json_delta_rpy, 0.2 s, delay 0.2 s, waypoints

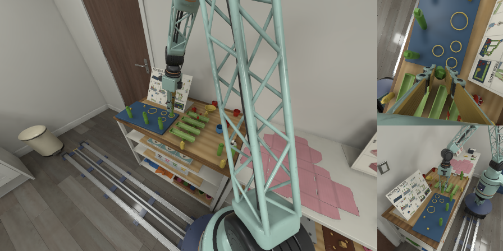R 794 48 150, 9 12 -99, 78 -63 0, 26. Base. Head -20 43. Camera 58 182 666, 69 -25 -68, -34 -94 0

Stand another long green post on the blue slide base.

{"arm": {"position": {"x": 93.9, "y": 120.2, "z": -7.2}, "rotation": {"roll": 1.1, "pitch": -0.7, "yaw": -1.0}, "grip": 0.12}, "base": {"forward": 0.5, "left": 0.3, "turn_left": 0.0}, "head": {"pan": -0.7, "tilt": 0.0}}
